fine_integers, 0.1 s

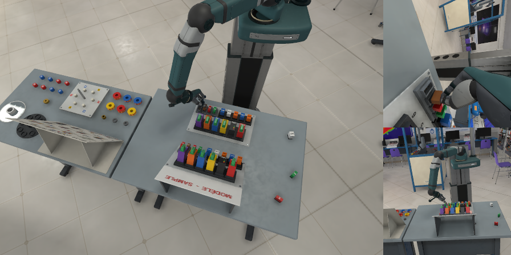R 292 -248 62, 11 57 -81, -98 21 1, 0, tips 12 42 124, 17 51 126, 6 44 68. Base. Camera 1026 -186 1044, -51 -10 -86, -11 99 -5
29202,-24753,6222,-16385,20365,5379,0,1221,4186,12366,1659,5118,12550,610,4355,6790,0,0,0

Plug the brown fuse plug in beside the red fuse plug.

29362,-24708,5293,-16464,20378,5261,0,1661,5396,11978,1950,3761,12063,610,4353,6511,7,0,2
